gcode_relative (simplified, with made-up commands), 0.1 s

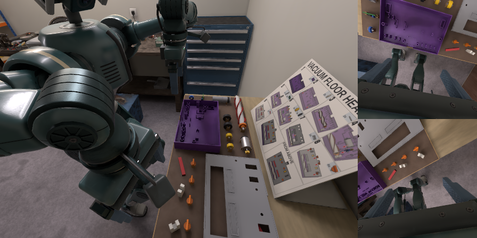R 332 -392 211, 7 15 -99, -32 -93 -16, 110. L 349 -46 246, 0 0 -100, 0 -100 0, 110. Base. Camera 430 -528 507, -13 74 -66, 99 14 -4

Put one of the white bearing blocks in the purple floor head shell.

T1 G91 G1 X-0.2 Y-1.0 Z-7.0 A1.6 B0.1 C-1.2 S110.0
